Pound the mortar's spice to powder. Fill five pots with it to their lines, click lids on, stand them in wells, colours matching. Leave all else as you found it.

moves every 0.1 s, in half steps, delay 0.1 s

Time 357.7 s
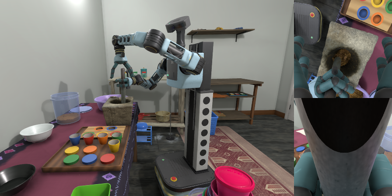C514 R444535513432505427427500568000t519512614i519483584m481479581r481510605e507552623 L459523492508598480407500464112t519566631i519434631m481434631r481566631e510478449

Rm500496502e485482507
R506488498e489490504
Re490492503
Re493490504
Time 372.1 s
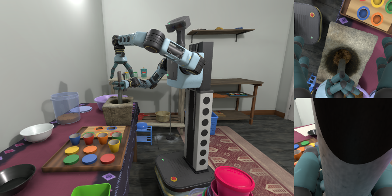C514 R435549518432505427427500568000t519512614i519483584m481480581r481510606e511555623 L459523492508598480407500464112t519566631i519434631m481434631r481566631e510478449

R482436476m500496502e437460493
R492382469i500494500e418442501
R490484468i500494499e475502474
R495648470m500495501e549574438
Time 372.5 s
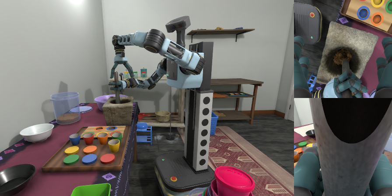C514 R431545513432505427427500568000t519512614i519483584m481480581r481510605e506554620 L459523492508598480407500464112t519566631i519434631m481434631r481566631e510478449

R501586470i500495501e524548459
R512400467i500496501e439460492
R522408464i500494499m500497503r500509488e447466498
R526560462m500498505e531540460
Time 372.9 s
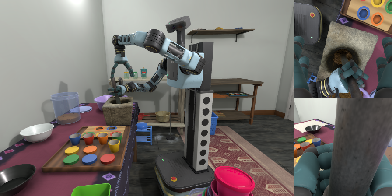C514 R431545508432504427426500568000t519512614i519483584m481480581r481510605e504557615 L459523492508598480407500464112t519566631i519434631m481434631r481566631e510478449

R536582469e541544470
R541422483i500495501e469476502
R546420492i500494499m500498505e472472517
R544568494e558536490
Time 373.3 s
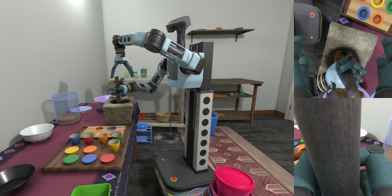C514 R436545504432504427427500568000t519512614i519483584m481480581r481510605e506559612 L459523492508598480407500464112t519566631i519434631m481434631r481566631e510478449

R545582504i500494500e558534504
R543420516i500495501e474466531
R538420526i500496501m500497504e471458547
R530562528m500497503e557514521
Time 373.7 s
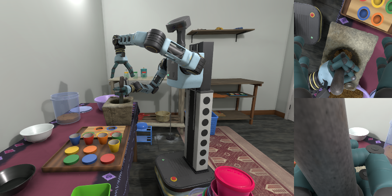C514 R442545506432504427427500568000t519512614i519483584m481480581r481511605e510560615 L460523492508598481407500464112t519566631i519434631m481434631r481566631e510478449

R527594533m500496503e565518525
R514432537m500496502e472450549
R507408540e454436559
R494546540e529498524
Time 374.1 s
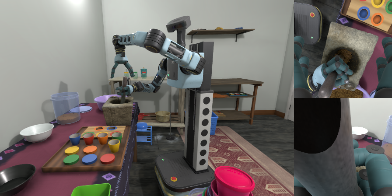C514 R445545512432504427427500568000t519512614i519483584m481480581r481510605e513558621 L460523492507598481407500464112t519566631i519434631m481434631r481566631e510478449

R493610536m500495501e556520511
R486478528e479462532
R480386523e419412547
R467496521m500495501r500509488e475474519
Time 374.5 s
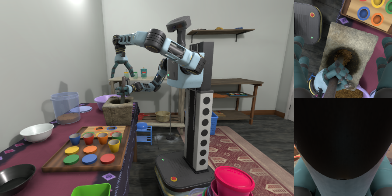C514 R441548516432504427426500568000t519512614i519483584m481479581r481510606e514556624 L460523491507598481407500464112t519566631i519434631m481434631r481566631e510478449

R469608516m500495501r500509488e530530482
R473536502e486496496
R477384493m500496502r500509488
R472452484i500494499m500496502
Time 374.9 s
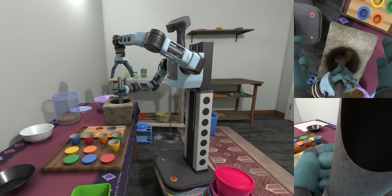C514 R436550518432504427427500568000t519512614i519483584m481479581r481509606e512555623 L460522492507598480407500464112t519566631i519434631m481434631r481566631e510478449

R470594478m500497503
R482562470i500494500m500497504
R493392466i500495501m500498505
R504320473i500494499
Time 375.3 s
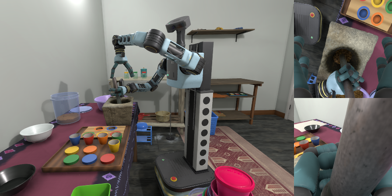C514 R431551514432505427427500568000t519512614i519483584m481479581r481509606e508557619 L460523492507598480407500464112t519566631i519434631m481434631r481566631e510478449

R509354482m500499506
R513436494i500494500
Ri500495501m500499506
Ri500496501r500509488
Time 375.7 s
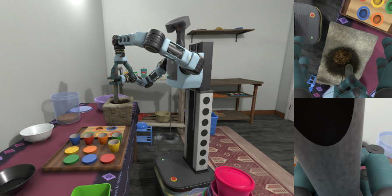C514 R432533512432504427427500568000t519512614i519483584m481479581r481510605e500549619 L460523492507598480407500464112t519566631i519434631m481434631r481566631e510478449

R504492499
hold
R502556493
R496688480m500498505
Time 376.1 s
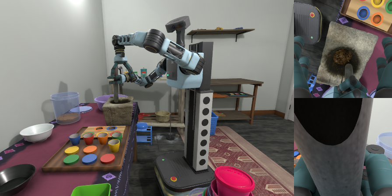C514 R431534511432504427427500568000t519512614i519483584m481480581r481510605e501550619 L459523492508598480407500464112t519566631i519434631m481434631r481566631e510478449

R503696472
R519516467e500518473
R534412468m500498504e458474495
R536522469i500494499r500509488e518522477
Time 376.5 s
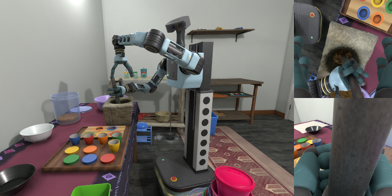C514 R432547507432504427427500568000t519512614i519483584m481480581r481510605e506559613 L459523492508598480407500464112t519566631i519434631m481434631r481566631e510478449

R543598478m500497504e555548474
R543476490i500495501m500497503e497498503
R547400502i500494500e462464527
R542518507i500494499m500498504e534510514
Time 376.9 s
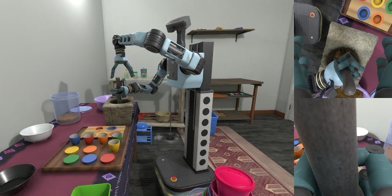C514 R438547505432504427427500568000t519512614i519483584m481480581r481511604e509561612 L460523492508598480407500464112t519566631i519434631m481434631r481566631e510478449

R545596515i500494500m500497504e571532511
R535472524i500495501e501480535
R531400532i500496501m500497503e456444554
R518510536m500496503e524490536
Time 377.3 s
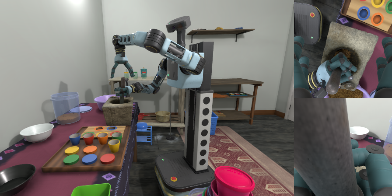C514 R443547508432504427427500568000t519512614i519483584m481480581r481511605e512561616 L460523492507598481407500464112t519566631i519434631m481434631r481566631e510478449

R516608537m500496502e572520521
R503498537e505476541
R497386537m500495501e434422557
R483482537m500495501r500509488e481466538
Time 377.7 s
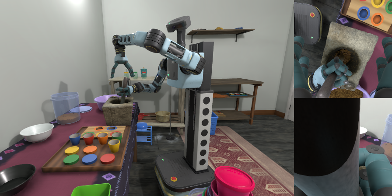C514 R444548514432504427427500568000t519512614i519483584m481480581r481510605e516559621 L460523491507598481407500464112t519566631i519434631m481434631r481566631e510478449

R481610533r500509488e549522501
R480548521e508496512
R476388512m500496502r500509488e419418535
R468442510m500496502r500509488e435444525
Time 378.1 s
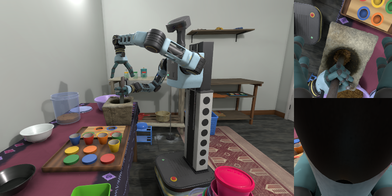C514 R440551517432504427427500568000t519512614i519483584m481479581r481509606e516558623 L460522491507598481407500464112t519566631i519434631m481434631r481566631e510478449

R463590508r500509488e508520479
R471588495m500497503r500509488e507526477
R479424481m500497504e433452501
R485400473i500494500e423448502
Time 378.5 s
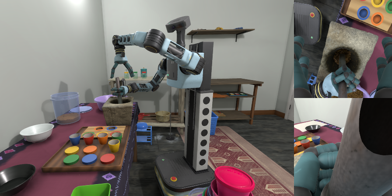C514 R434553517432505427427501568000t519512614i519483584m481479581r481509606e512557622 L460522492507598480407500464112t519566631i519434631m481434631r481566631e510478449

R477542468i500494499m500498505e495528458
R491600465m500499506e521552449
R500456462i500495501e459486477
R512402460e441462492
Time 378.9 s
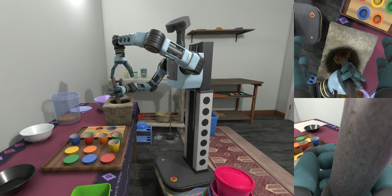C514 R430554512432506427426500568000t519512614i519483584m481479581r481509605e509559616 L460522492507598480407500464112t519566631i519434631m481434631r481566631e510478449

R514536460i500494499m500499507r500509488e509528462
R526594464m500499506e538550461
R533456473i500495501e478490490
R542406480i500494499r500509488e459466509
